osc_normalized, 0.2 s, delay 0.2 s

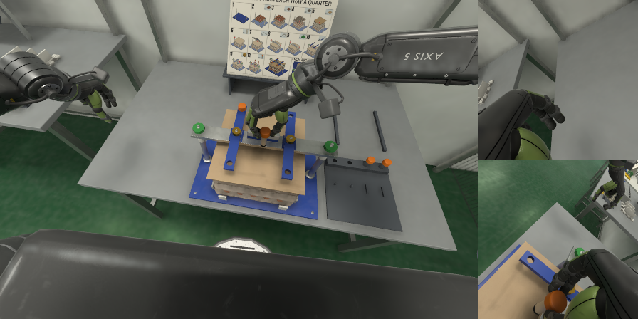R 402 -27 1031, 0 -3 -100, -1 100 -3, 20, tips 15 29 124, 24 63 125, 6 64 125, -10 42 56, -21 42 51. L 464 445 995, 1 1 -100, -94 -33 -1, 51, tips 15 -14 124, 24 -80 125, 6 -80 125, -10 -40 66, -21 -39 60. Base. Camera 90 8 1413, 50 5 -86, 10 -99 0

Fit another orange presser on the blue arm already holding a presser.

[-0.061, 0.202, -0.077, 0.001, -0.008, 0.050, 0.89, 0.000, -0.020, 0.007, 0.000, 0.000, 0.006, 0.003, 0.012, 0.006, 0.000, 0.000, 0.000, 0.000, 0.000, 0.000, 0.000, 0.003, -0.001, 0.000, 0.000, 0.000, -0.06, 0.000, 0.000, 0.000, 0.000, 0.000, 0.000, 0.000, 0.000, 0.000, 0.000, 0.000, 0.000, 0.000, 0.000, 0.000, 0.000, 0.000, 0.000]
